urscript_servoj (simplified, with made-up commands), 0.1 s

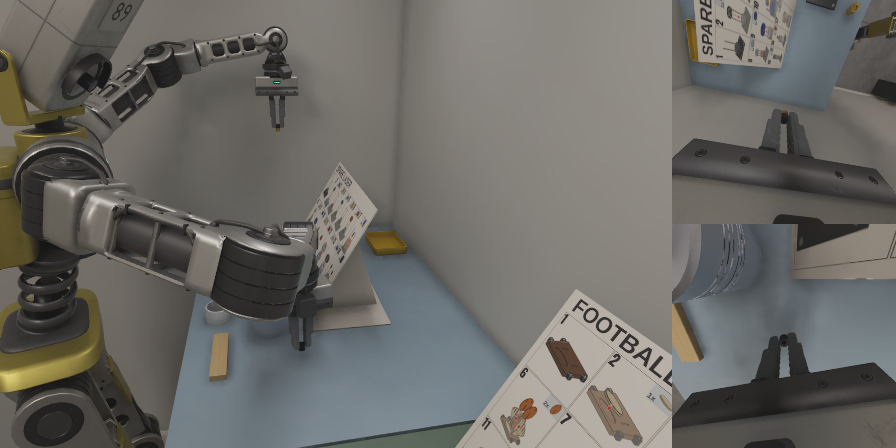R joints 78 57 -99 115 -105 76 -22, 379 -228 896, 0 0 -100, 99 -12 0, 13. L joints 127 25 -123 50 -56 100 -91, 549 262 1233, 0 0 -100, -94 33 0, 10. Torso joints 468. Base. Camera 87 -863 1397, 47 81 -35, 87 -50 1
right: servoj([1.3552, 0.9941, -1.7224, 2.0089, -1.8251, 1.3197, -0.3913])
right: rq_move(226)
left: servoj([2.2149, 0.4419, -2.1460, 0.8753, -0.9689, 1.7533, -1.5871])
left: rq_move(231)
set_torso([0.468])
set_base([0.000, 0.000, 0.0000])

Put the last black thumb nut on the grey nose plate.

right: servoj([1.4356, 1.0114, -1.6895, 2.0533, -1.7437, 1.3950, -0.7261])
right: rq_move(254)
left: rq_move(255)
set_base([0.000, 0.000, 0.0001])
